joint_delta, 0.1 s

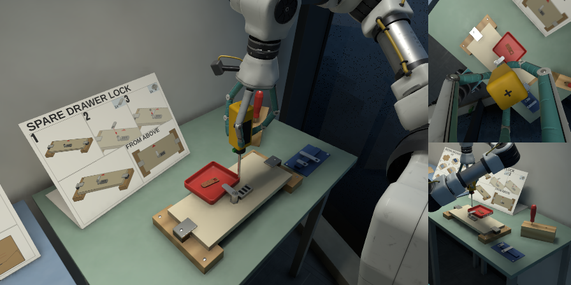R joints 134 33 -98 113 -62 89 -29, 403 -34 251, 7 0 -100, 29 -96 2, 45, tips 0 -23 196, 41 1 199, 1 22 193. Torso joints 247. Base. Camera 83 406 625, 56 -59 -58, -71 -71 3

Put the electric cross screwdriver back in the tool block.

R518552496514496513495485t500535487i435483474m520467483 B500500500
